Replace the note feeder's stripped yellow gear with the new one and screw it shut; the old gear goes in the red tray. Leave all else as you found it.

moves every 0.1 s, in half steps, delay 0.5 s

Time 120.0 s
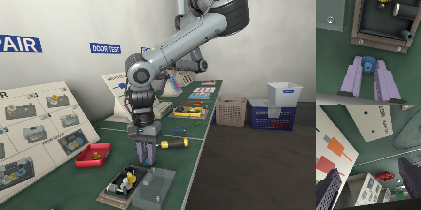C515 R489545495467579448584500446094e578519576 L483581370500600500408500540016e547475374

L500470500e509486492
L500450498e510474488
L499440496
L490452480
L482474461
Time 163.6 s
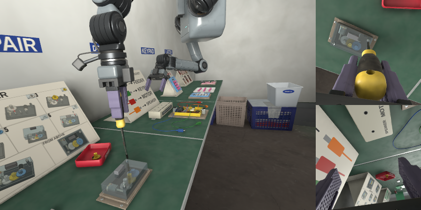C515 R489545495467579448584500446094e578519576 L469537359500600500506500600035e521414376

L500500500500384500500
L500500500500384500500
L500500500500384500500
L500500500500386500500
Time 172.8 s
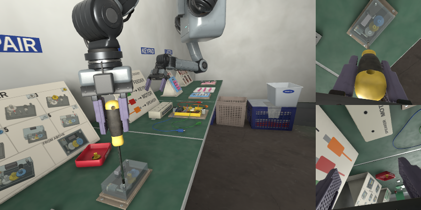C515 R489545495467579448584500446094e578519576 L471537334500600501600500499035e506416384

L500494498500412500500
L500500502500392500500
L500500502500388500500
L500500500500390500500
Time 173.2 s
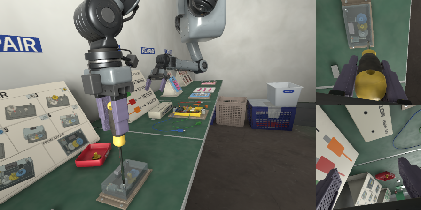C515 R489545496467579448584500446094e578519576 L471537334500600501576500435035e501418388

L500500498500390500500
L500500500498388500500
L498498500498388500500
L498500500500390500500
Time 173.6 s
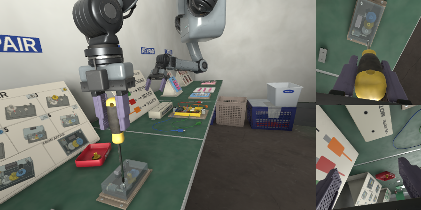C515 R489545495467579448584500446094e578519576 L471536334500600500599500485035e505415386

L500500498500388500500
L500500500500388500500
L500500500500390500500
L500500500500390500500
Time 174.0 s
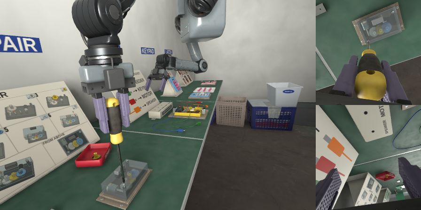C515 R489545495467579448584500446094e578519576 L471536333500600500576500565035e511415381

L500500500500388500500
L500500500500388500500
L500500498500388500500
L500500498500388500500
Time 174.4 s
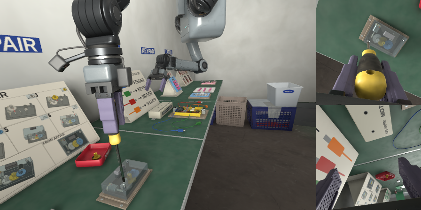C515 R489545495467579448584500446094e578519576 L471536334500600500500500600035e517418377

L500500500500388500500
L500498500500390500500
L502500500500390500500e506506497
L500500500500388500500
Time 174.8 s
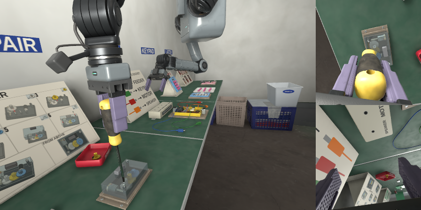C515 R489545495467579448584500446094e578519576 L471536333500600500424500565035e522423373

L500498502500388500500e500502500
L502500500500388500500e502498500
L500498500500388500500e498500500
L500500502500388500500e498500500
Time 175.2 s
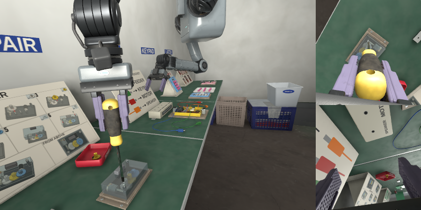C515 R489545495467579448584500446094e578519576 L471536333500600500401500485035e525427371

L500500502500388500500
L500500500500388500500e500500500
L500500500500388500500e494494503
L498498502500388500500
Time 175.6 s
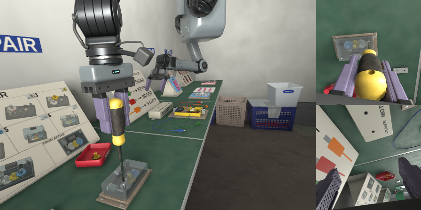C515 R489545496467579448584500446094e578519576 L471536333500600500447500415035e526428371

L500500502500396500500
L500500500500436500500
L500500500500478500500
hold
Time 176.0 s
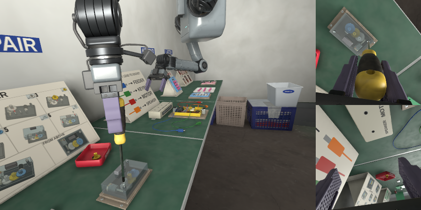C515 R489545495467579448584500446094e578519576 L472536334500600500530500404035e526428371

hold
L498510500
L498518498500508500500
L500514500500548500500e485488507
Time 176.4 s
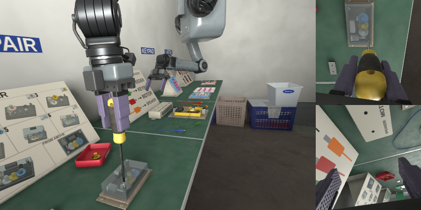C515 R489545496467579448584500446094e578519576 L471536334500600500584500446035e526430371

L502508500500590502500e483474509
L502510502498610502500
L500510502498614500500
L500510502498614500500
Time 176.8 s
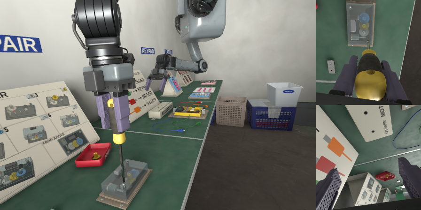C515 R489545495467579448584500446094e578519576 L471537334500600500585500447035e526430371

L502510502500614502500
L502510500500614502500
L502510502498614500500
L500510502498614500500
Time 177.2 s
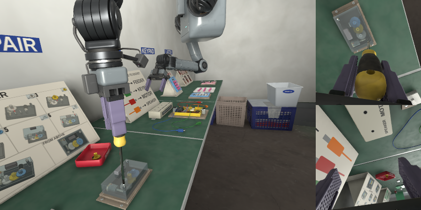C515 R489545495467579448584500446094e578519576 L471537333500600500544500410035e523426373

L502510502498614502500
L502510502498616502500
L500510502498614502500
L500510502498614500500
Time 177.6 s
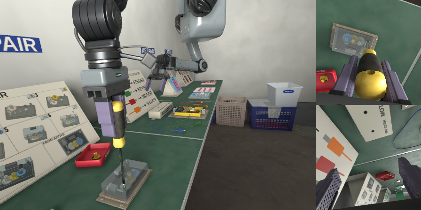C515 R489545495467579448584500446094e578519576 L471538333500600501460501408035e518422375

L500510502498614502500
L501508504500614502500
L501508504500614500500e484502511
L503508504500614500500e496504501
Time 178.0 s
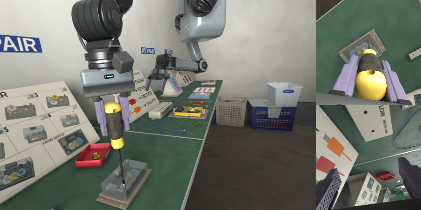C515 R489545495467579448584500446094e578519576 L471538333500600501404500471035e513418379

L505508503500614500500e503504495
L505508503500614500500e504502497
L504508501500614500500e498504500
L504508501500614500500e494506501
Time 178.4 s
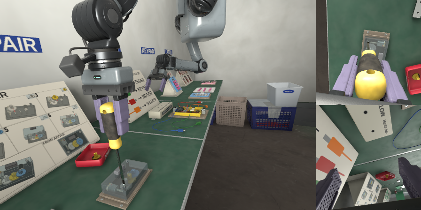C515 R489545495467579448584500446094e578519576 L471538333500600500416500554035e507417383

L504508501498614500500e496504501
L504508501498614498500e502504498
L504508499498614498500e498506498
L504508499498614500500e496504501
